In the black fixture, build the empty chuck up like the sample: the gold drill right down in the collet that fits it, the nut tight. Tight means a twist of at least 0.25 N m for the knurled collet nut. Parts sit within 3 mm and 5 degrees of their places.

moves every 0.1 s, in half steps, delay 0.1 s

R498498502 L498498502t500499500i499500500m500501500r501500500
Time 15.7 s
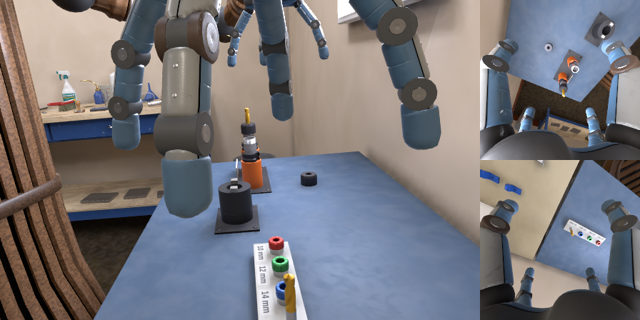C517 R502513312500600500530500595196t500390679i609500679m500609679r391500679e408482293 L522501464500600500470500405195t500610679i610500679m500390679r390500679e489473553

R501506516t500506500i494500500m500494500r506500500e506492500 L494502500500516500500t500494500i494500500m500506500r506500500e500476510
R504522538500502500500t500512500i489500500m500489500r511500500e504480494 L486506501500542500500t500488500i488500500m500512500r512500500e499436528
R506536560500506500500t500511500i489500500m500489500r511500500e506470492 L480508503500568500500t500489500i488500500m500512500r512500500e496400542
R509546576500506500500t500509500i489500500m500489500r511500500e512464494 L474512505498588500500t500491500i489500500m500511500r511500500e490394538
R509550586500506498500t500506500i489500500m500489500r511500500e520458497 L474514505498596500500t500494500i489500500m500511500r511500500e489440526
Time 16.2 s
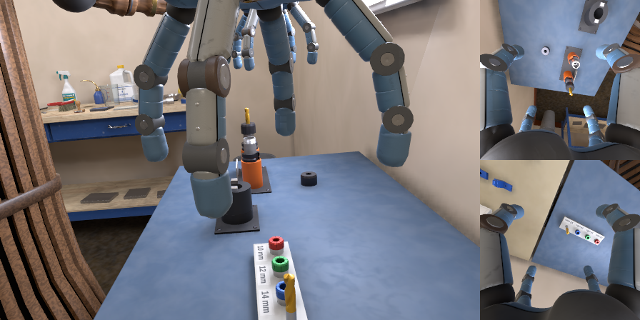C517 R504520324499600499533501594174t500403679i597500679m500597679r403500679e409477292 L518504464500600501429501429173t500597679i596500679m500404679r404500679e488455561

R510552588502506498500t500505500i489500500m500489500r511500500e528458503 L474516503498598500500t500495500i489500500m500511500r511500500e492490510
R512554588502506500500t500505500i489500500m500489500r511500500e535484515 L474516501498598502500t500495500i489500500m500511500r511500500e494512504
R511554586502506500500t500507500i489500500m500489500r511500500e539518528 L472516503500598500500t500493500i489500500m500511500r511500500e496514504
R511558584502506498500t500508500i489500500m500489500r511500500e537536535 L472516503500598500500t500492500i489500500m500511500r511500500e496514504
R509562578502506498500t500508500i489500500m500489500r511500500 L472516501500598500500t500491500i488500500m500512500r512500500e496514504
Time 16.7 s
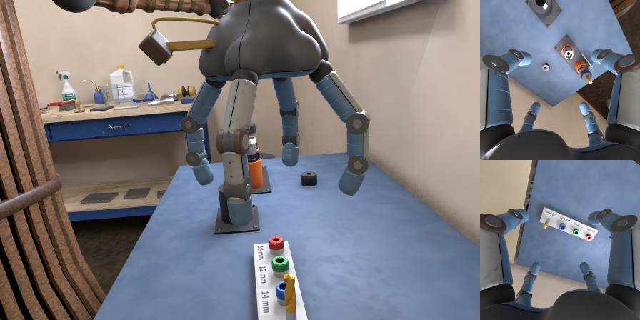C517 R508536347500600499539501592147t500413679i580500679m500580679r420500679e417475296 L512509465500600500401500516146t500587679i579500679m500421679r421500679e486455564

R507570570502506498500t500508500i489500500m500489500r511500500 L472516501500598500500t500491500i488500500m500512500r512500500e496512504
R504582554t500509500i489500500m500489500r511500500 L472516501500598500500t500491500i488500500m500512500r512500500e496510504
R504590538500502500500t500509500i488500500m500488500r512500500 L474524501500596500500t500491500i488500500m500512500r512500500e496516502
R501586522t500509500i488500500m500488500r512500500 L474552499502590500500t500491500i488500500m500512500r512500500e496530500
R498572512t500509500i488500500m500488500r512500500 L478580501502580500500t500490500i488500500m500512500r512500500e492540504
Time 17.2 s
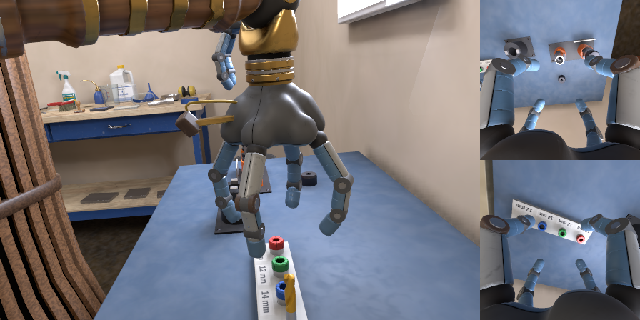C517 R509558361499600500542501591117t500427679i563500679m500563679r437500679e422487305 L505517465501600500452500588115t500573679i562500679m500438679r438500679e484460566

R498542504t500511500i487500500m500487500r513500500 L482598501500558500500t500488500i488500500m500512500r512500500e488552502
R498514502t500512500i487500500m500487500r513500500 L488602500500534500500t500488500i487500500m500513500r513500500e488554500
R498500498t500512500i487500500m500487500r513500500 L492594500500516500500t500488500i487500500m500513500r513500500e490550496
Rt500513500i487500500m500487500r513500500 L496576500500506500500t500487500i487500500m500513500r513500500e492542496
Rt500513500i487500500m500487500r513500500 L498542498t500487500i493500500m500506500r506500500e496524498
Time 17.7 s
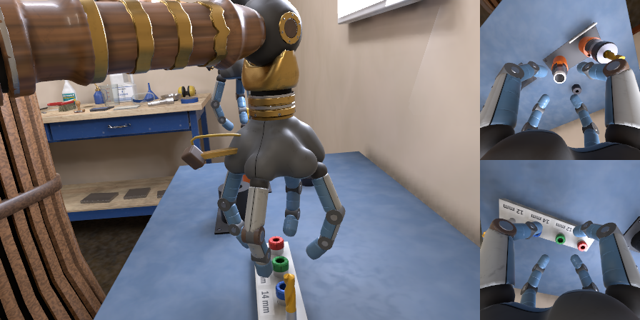C517 R509564361500600500542500591081t500444679i545500679m500545679r455500679e421490306 L503543465500600500483500598078t500554679i543500679m500457679r457500679e481472567

Rt500513499i487500499m500487499r513500499 L498514498t500487500i494500500m500506500r506500500
Rt500513499i493500499m500493499r507500499 L498502500500500498500t500487500i496500500m500504500r504500500
Rt500513500i494500500m500494500r506500500 Lt500497499i493500498m500508498r508500498
Rt500512500i497500500m500497500r503500500 Lt500491496i484500494m500517494r517500494
Rt500501499i494500498m500494498r506500498 Lt500497499i497500499m500503499r503500499
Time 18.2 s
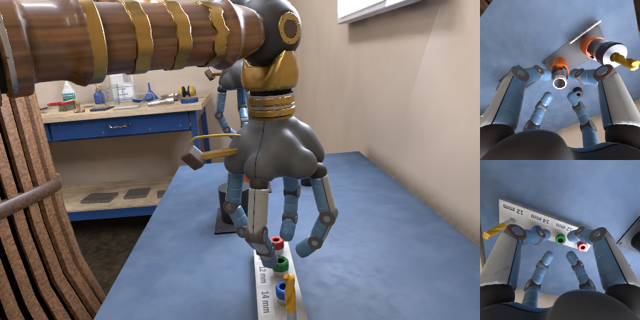C517 R509564361500600500542500591048t500465679i532500679m500532679r468500679e421490306 L503545465500600500483500598052t500539678i533500677m500468677r468500677e480474567

Rt500507496i485500493m500485493r515500493 Lt500491498i492500497m500508497r508500497
Rt500502499i497500499m500497499r503500499 Lt500503502i508500503m500491503r491500503
Rt500509498i492500497m500492497r508500497 L496496498t500502501
R496496500t500513495i487500493m500487493r513500493 Lt500503502i508500503
Rt500515493i481500489m500481489r519500489 L496496500
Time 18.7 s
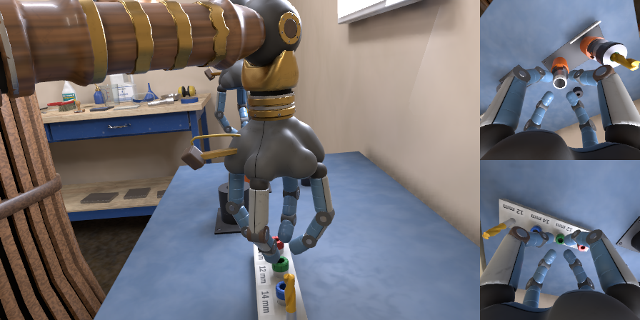C517 R509564361500600500542500591026t500474675i520500674m500520674r480500674e421490305 L502545465500600500483500598053t500537678i535500678m500465678r465500678e480473567

Rt500494503i509500504m500509504r491500504
Ri518500509m500518509r482500509
Rt500488507
R498510500 L498508500
R498528500 L498520500
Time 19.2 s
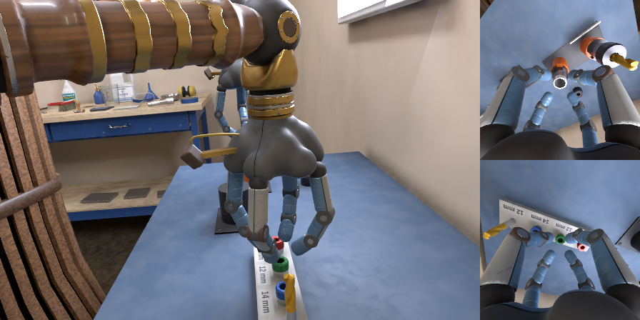C517 R509565361500600500542500591042t500469679i530500678m500530678r470500678e421490306 L502545465500600500483500598053t500537679i536500679m500464679r464500679e480474567

R498536500 L498528500
R498536500 L498528500
R498524500i501500500r499500500 L498526500
L498522500
L496516500
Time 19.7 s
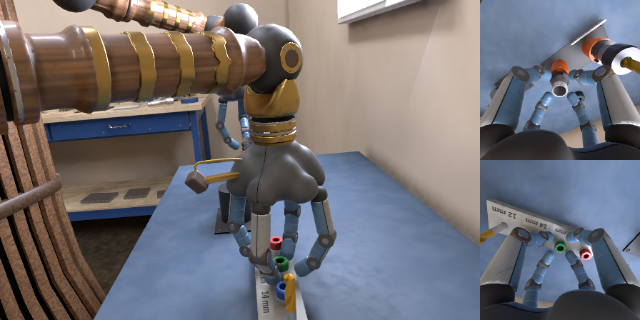C517 R509572361500600500542500591043t500468679i531500679m500531679r469500679e420494307 L503553465500600500483500598053t500537679i536500679m500464679r464500679e479478567

hold
hold
Rt500502499 Lt500499500i499500500
Rt500506499i495500500m500495500r505500500 Lt500495500i495500500m500504500r504500500
Rt500506500 Lt500495500
Rm500495500 Lt500495500i495500500m500505500r505500500
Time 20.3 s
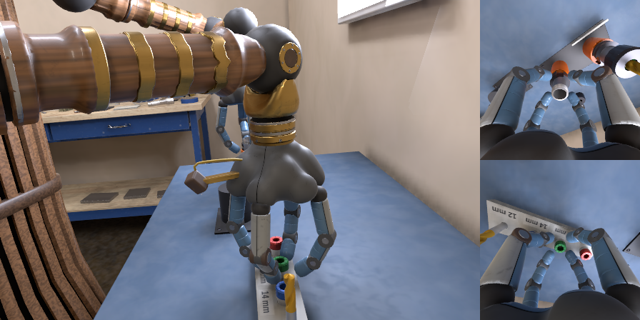C517 R509572361500600500542500591035t500473679i528500679m500528679r472500679e420494307 L502554465500600500483500598047t500533679i533500679m500466679r466500679e479479567

Rt500504500i495500500m500495500r505500500 Lt500495500i495500500m500505500r505500500
Rt500505500i495500500m500495500r505500500 Lt500495500i495500500m500505500r505500500
Rt500505500i495500500m500495500r505500500 Lt500495500i495500500m500505500r505500500
Rt500505500i495500500m500495500r505500500 Lt500495500i494500500m500505500r505500500
Rt500505500i495500500m500495500r505500500 Lt500495500i494500500m500505500r505500500
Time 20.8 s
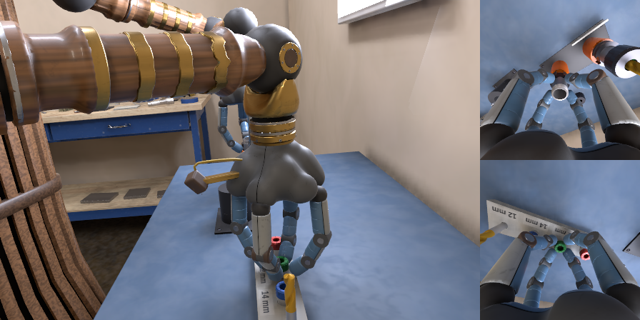C517 R509572361500600500542500591023t500479679i522500679m500522679r478500679e420494307 L502554465500600500483500598033t500525679i526500679m500473679r473500679e479479567

Rt500500499i495500500m500499500r505500500 Lt500495500i494500500m500505500r505500500
Rt500502499i498500499m500497499r502500499 Lt500499500i497500500m500505500r505500500
Rt500510495i487500493m500485492r513500493 Lt500495497i493500496m500506497r506500497
Rt500518490i477500485m500475485r523500485 Lt500488493i482500490m500517491r517500491
Rt500521487i471500481m500470480r528500481 Lt500481490i473500484m500525485r525500485
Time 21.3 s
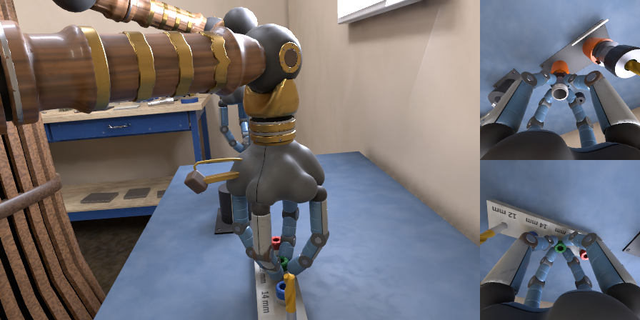C517 R509572361500600500542500591019t500481679i520500679m500520679r481500679e420494307 L502554465500600500483500598027t500523679i523500679m500476679r476500679e479479567

Lt500485492i479500488m500520489r520500489
R498490500t500519488r527499483 L498484500
R498476500r526499483 L498462500m500520489
R498466498i472501482 L498440498i478500488m500521488r521500488e512468500
R496462498 L498424498t500484491i476500486m500524486r524500486e516460497
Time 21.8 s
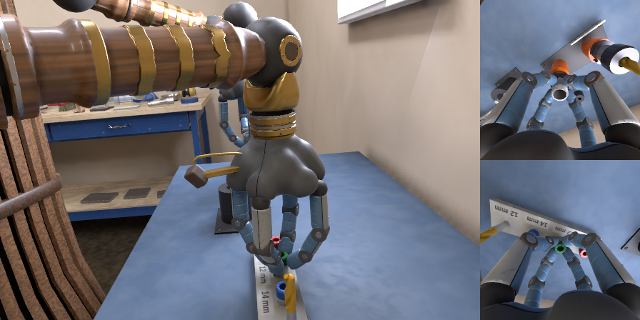C517 R509568361500600500542500591018t500482678i519499678m501519679r482501678e420492306 L502547465500600500482500598026t500522678i522500679m500476679r477500679e480475567

R496456498 L498412498t500482490i473500484m500527484r526500484e516458497
R498450500 L496406494500502500500t500481489i472500483m500528483r528500483e518454493
R498458500 L491412476500514500500e529450475
R498478500 L488424452500528500500e540454456
L483452429500542502500e549470430
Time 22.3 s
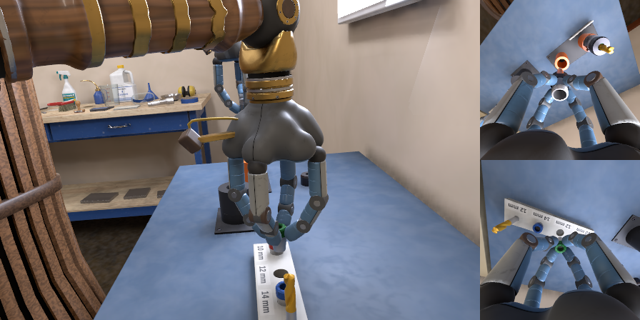C517 R509558361500600500542500591018t500482678i519500678m501519679r482501678e421488305 L501525460501600500493500600025t500521678i522501679m501477679r477500678e486463563

R498498498 L479486413502552502500e551492418
L478510407500554500500e546502410
L476520407500554498500e542504406
Rt500519489i472502482m498471482r526498484 L476522409500556498500e536510410
L474524409498556500500i473499483m498528483e530510409
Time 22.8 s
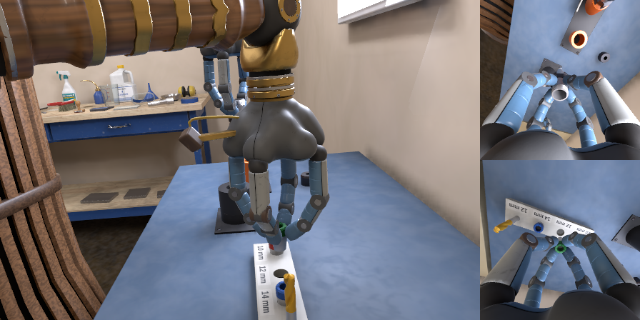C517 R509558361500600500542500591018t500482678i519500678m501519679r482500678e421488305 L496528435500600501543499590025t500521678i522501679m501477679r477500678e498462539

L479522415498550500500e525506415
L481518427498542498500e519504425
L486510451498530498500
L493502478498514500500
L498498496498504500500
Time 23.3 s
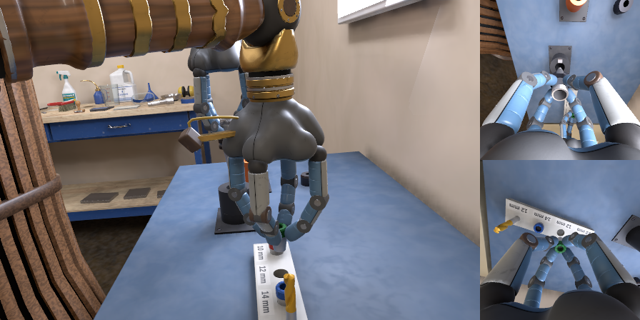C517 R509558361500600500542500591018t500482678i519500678m500519679r481500678e421488305 L492533419500600501571500571025t500521678i521500678m500477679r477500678e502463522

L498496504
hold
hold
hold
Lm498528482r528499482
hold
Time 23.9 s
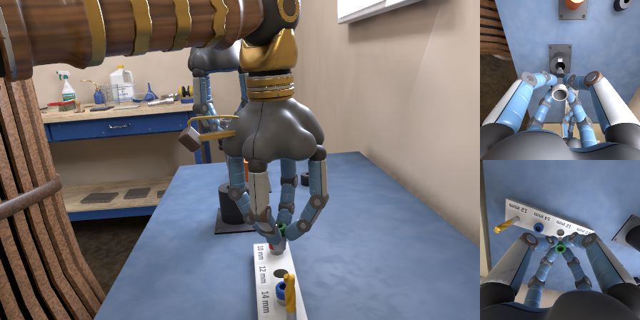C517 R509558361500600500542500591018t500482678i519500678m500519679r481500678e421488305 L492533419500600500571500571025t500521678i521500678m500476679r477501678e502463523

L498496502
hold
Ri472500482m500471481 L498496502
hold
hold
L498516502
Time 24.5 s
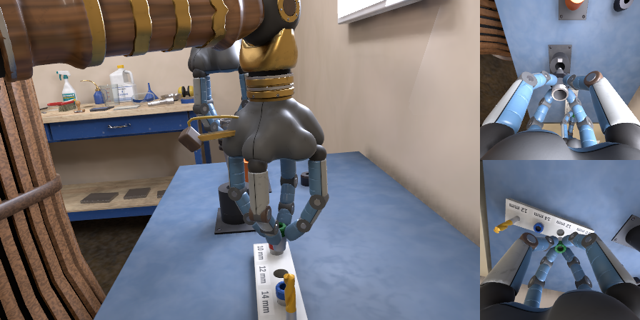C517 R509558361500600500542500591018t500482678i519500678m500519679r481500678e421488305 L492533419500600500571500571025t500522678i521500678m500477678r477501678e502463523

L498536504500498500500
L498546504
L498546504
L498548502e494524498
L496548502e494522496
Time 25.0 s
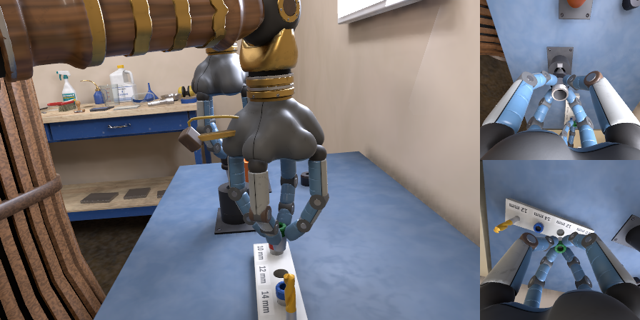C517 R509558361500600500542500591018t500482678i519500678m500519679r481500678e421488305 L492546419500600500570500571025t500522678i521500678m500477678r477501678e501471523

L498534500e496518496
L498522500i474498484r528498482e498514498
L498514502
L496510502
L498504502
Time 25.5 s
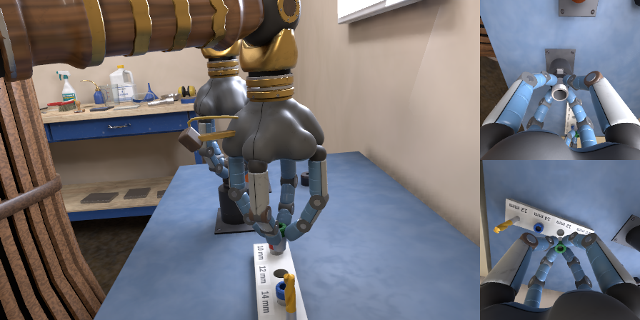C517 R509558361500600500542500591018t500482678i519500678m500519679r481500678e421488305 L492554419500600500570500571025t500521678i521500678m500477678r477500678e500474523

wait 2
L498502500t500486493i480499489m498522488r522498488
L498500500t500495498i493499497m499508497r508499497
Lt500501500i501500500m500499500r499500500
R496496504 L498496500t500501500i501500500m500499500r499500500
R491488522 L498472502t500502499i501500499m500499499r499500499
